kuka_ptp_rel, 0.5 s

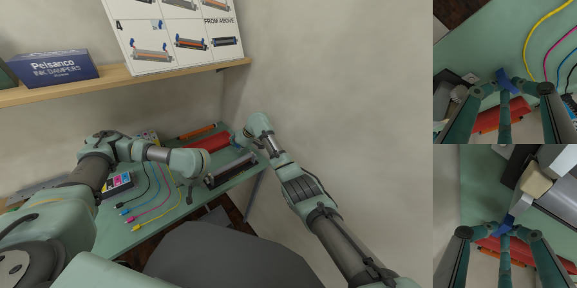R joints 60 -7 -36 56 65 -100 -70, 669 74 40, 30 34 -89, -74 67 0, 10, tips 0 -21 146, 5 6 145, -9 5 143. L joints 72 41 -89 133 111 -141 101, 411 226 31, 27 30 -91, -74 67 0, 9, tips 0 21 147, 5 -5 146, -8 -5 143. Torso joints 337. Base. Head 16 42. Camera 107 24 558, 71 20 -67, 27 -96 0

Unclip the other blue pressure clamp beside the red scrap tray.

R: PTP_REL {A1 -0.36, A2 0.00, A3 -0.17, A4 -0.26, A5 -0.40, A6 0.76, A7 -0.46}
R: GRIP(0.0)
R: SET_thumb({thumb_x 0.0, thumb_y 2.3, thumb_z -0.9})
L: PTP_REL {A1 0.01, A2 -0.03, A3 -0.03, A4 -0.08, A5 -0.07, A6 0.09, A7 -0.10}
L: GRIP(0.0)
